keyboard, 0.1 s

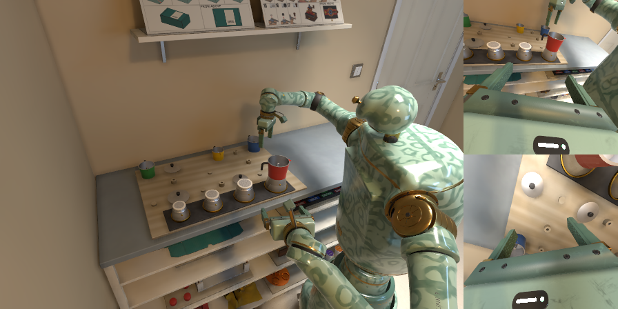R 164 613 1102, 0 100 -1, -48 -1 -88, 101. L 155 570 583, -7 32 95, 100 -2 8, 106. Base. Camera 1637, 0 53 85, 100 0 0

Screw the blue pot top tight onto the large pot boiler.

R> a3 f3 w10 q8 x3 L> a2 r6 s14
